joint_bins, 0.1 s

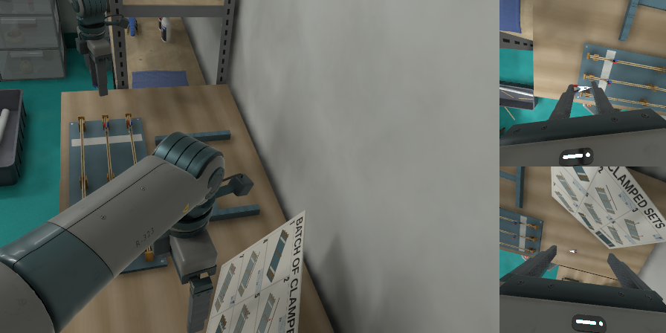R joints -7 97 -1 127 91 -80 37, 395 -493 303, 0 0 -100, 0 -100 0, 128. L joints 62 63 -90 132 -116 80 82, 405 299 145, 0 -1 -100, 18 -98 1, 43. Torso joints 863. Base. Camera 271 -829 917, 38 62 -69, 90 -41 14

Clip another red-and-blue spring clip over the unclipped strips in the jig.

127 128 128 128 128 128 128 255 123 131 130 116 127 121 135 76 128 128 128 128
